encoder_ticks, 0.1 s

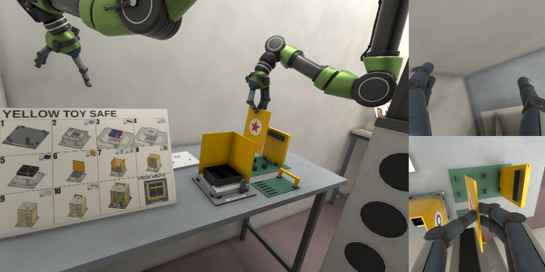R joints -12 -13 126 29 -100 120, 364 -131 263, -3 -16 -99, -17 -97 16, 0, tips 0 -7 144, 12 7 146, -12 7 146. L joints 31 40 63 34 -110 20, 702 479 339, 59 -2 -80, -50 -80 -35, 126, tips 0 75 145, 12 -74 147, -12 -74 147. Torso joints 830. Base. Camera -138 570 410, 72 -62 -32, -62 -78 11
1916,1900,3484,2375,914,3412,0,0,-7,144,12,7,146,-12,7,146,2404,2499,2769,2429,797,2280,126,0,75,145,12,-74,147,-12,-74,147,830,0,0,2048

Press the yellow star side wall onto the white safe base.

1801,1944,3578,2361,832,3572,0,0,21,125,12,-17,132,-12,-16,132,2404,2499,2768,2429,798,2280,126,0,75,145,12,-74,147,-12,-74,147,830,0,0,2048
